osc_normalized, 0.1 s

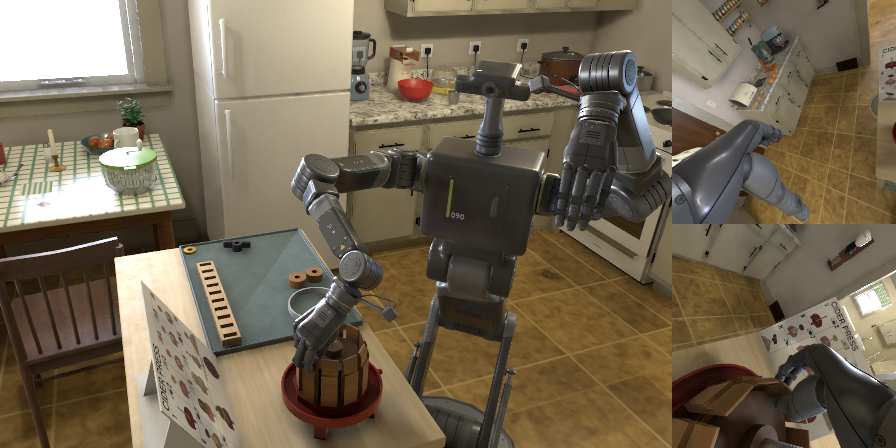R 616 -205 173, -5 -25 -97, 96 -29 2, 13, tips 14 32 124, 24 60 125, 6 60 125, -10 42 57, -22 42 51. L 531 215 590, 0 0 -100, -100 0 0, 96, tips 15 12 123, 21 -106 124, 4 -106 125, -13 -107 122, -28 -104 102. Base. Camera 1484 210 999, -82 -35 -46, -40 91 3

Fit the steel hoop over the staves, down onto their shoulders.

[-0.001, -0.016, 0.084, 0.006, 0.003, 0.035, 0.54, 0.000, 0.000, 0.000, 0.000, 0.000, 0.000, 0.000, 0.000, 0.000, 0.000, 0.000, 0.013, 0.003, -0.008, 0.013, 0.000, 0.000, 0.000, 0.000, 0.000, 0.000, -1.00, 0.000, 0.000, 0.000, 0.000, 0.000, 0.000, 0.000, 0.000, 0.000, 0.000, 0.000, 0.000, 0.000, 0.000, 0.000, 0.000, 0.000, 0.000]
